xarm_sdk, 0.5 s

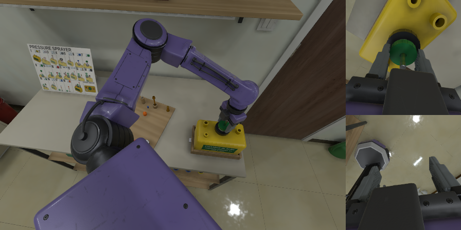R 416 -568 465, 0 0 -100, 0 -100 0, 94. L 485 134 196, 0 0 -100, 36 93 0, 49. Base. Head 48 56. Camera 98 53 746, 37 42 -83, 74 -67 0
right.set_servo_cartesian([416.3, -568.1, 465.1, 179.9, 0.0, 0.0])
right.set_gripper_position(850)
left.set_servo_cartesian([485.3, 133.9, 196.4, 180.0, 0.1, 158.8])
left.set_gripper_position(443)
base.move(0.0, 0.0, 0.0)
head.move(48.1, 56.0)

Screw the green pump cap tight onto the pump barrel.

right.set_servo_cartesian([416.2, -568.7, 464.9, 180.0, 0.0, 0.1])
left.set_servo_cartesian([485.1, 133.4, 196.3, 179.5, 0.3, 175.7])
left.set_gripper_position(579)
base.move(0.2, 0.0, 0.0)
